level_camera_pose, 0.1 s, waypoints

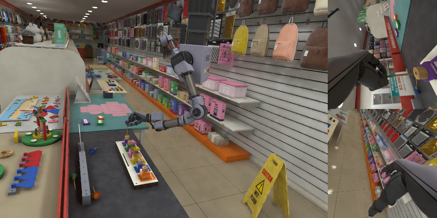R 28 136 2509, 14 98 16, 24 -19 95, 96, tips 15 -12 123, 26 105 124, 5 106 125, -16 106 122, -40 102 103. L -209 561 1445, -79 41 -46, 58 27 -77, 3, tips 15 -34 125, 22 -59 126, 5 -44 67, -12 -41 59, -27 -39 53. Base. Camera 745, 2 28 96, 100 -8 0
R507534877514598516524481595096t500500500i500500500m500500500r500500500l500500500 L448640611421541454558527423003t500500500i500500500m500500500r500500500l500500500 B500500500

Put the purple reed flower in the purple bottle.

L448642611421540454558528423000t501494499i500505498m500500501r500500501
